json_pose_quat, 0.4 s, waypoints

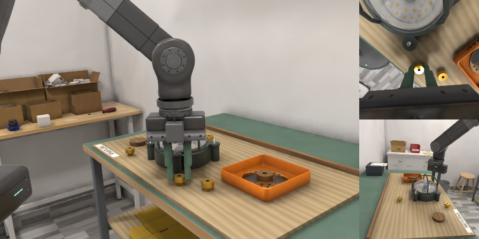R 554 2 36, 0 0 -100, 100 0 0, 23. Camera 616 -608 298, -9 97 -24, 100 8 -5
{"arm": {"position": [0.554, 0.002, 0.036], "rotation": [0.000, -0.706, -0.708, -0.001], "gripper": 0.023}}

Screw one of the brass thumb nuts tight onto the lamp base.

{"arm": {"position": [0.551, 0.032, 0.076], "rotation": [0.000, -0.706, -0.708, -0.002], "gripper": 0.000}}
